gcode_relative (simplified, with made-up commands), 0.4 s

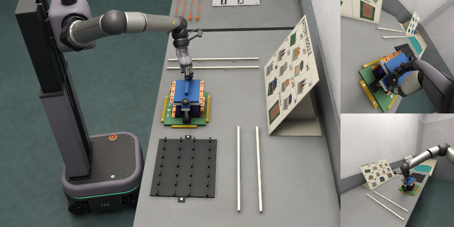R 505 -292 118, 0 0 -100, 4 -100 0, 20, tips 6 22 104, 20 55 105, 5 55 105, -9 36 47. Base. Camera 407 -1789 1263, 0 74 -67, 99 -9 -9

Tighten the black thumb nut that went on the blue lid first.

G91 G1 X-0.1 Y0.0 Z0.6 A0.0 B0.0 C0.0 S6.0
M100 (thumb) 1.6 0.0 -0.1
